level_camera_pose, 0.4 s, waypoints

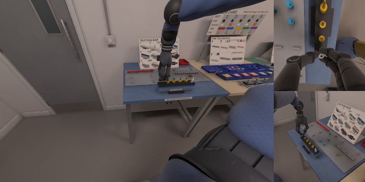R 169 327 550, 1 100 -1, 10 -1 -99, 0, tips 0 -12 176, 15 9 177, -15 11 178. Base. Camera 429, 0 63 78, 100 0 0
R542582387501600499510499401000t500500500i500500500m500500500 B500500500

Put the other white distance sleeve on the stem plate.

R542583388501600499510499401000t500504498i500498499m500496498
